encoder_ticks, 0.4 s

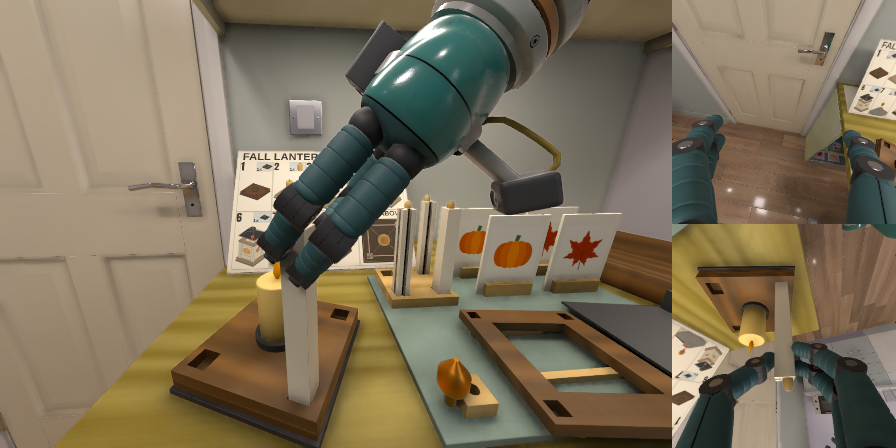R joints 90 60 -67 134 -102 52 113, 355 23 158, 15 62 -77, -97 25 1, 15, tips 0 -16 145, 12 16 146, -12 16 147. L joints -7 71 73 138 -98 100 -53, 318 472 316, 75 15 -64, 21 -98 1, 126, tips 0 75 145, 12 -74 147, -12 -74 147. Torso joints 466. Base. Head 0 14. Camera 200 0 215, 97 0 -24, 0 -100 0
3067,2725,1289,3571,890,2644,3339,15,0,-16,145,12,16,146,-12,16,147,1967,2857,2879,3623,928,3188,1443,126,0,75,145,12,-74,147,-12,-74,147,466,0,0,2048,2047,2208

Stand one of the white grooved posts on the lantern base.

3050,2716,1278,3576,850,2643,3359,0,0,11,131,12,-5,137,-12,-6,137,1968,2858,2879,3622,928,3188,1443,126,0,75,145,12,-74,147,-12,-74,147,465,0,0,2048,2048,2208
